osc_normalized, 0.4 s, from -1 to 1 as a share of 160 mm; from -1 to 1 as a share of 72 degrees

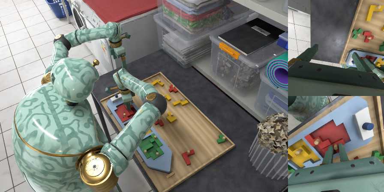R 413 160 56, 0 0 -100, 26 96 0, 19. L 494 383 170, 0 0 -100, -1 -100 0, 110. Base. Camera 131 -606 1014, 30 60 -74, 85 -52 -7

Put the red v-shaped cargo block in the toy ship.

[0.069, -0.272, 0.172, -0.001, 0.006, -0.026, 0.52, 0.000, 0.000, 0.000, 0.000, 0.000, 0.000, -1.00, 0.000, 0.000, 0.000]
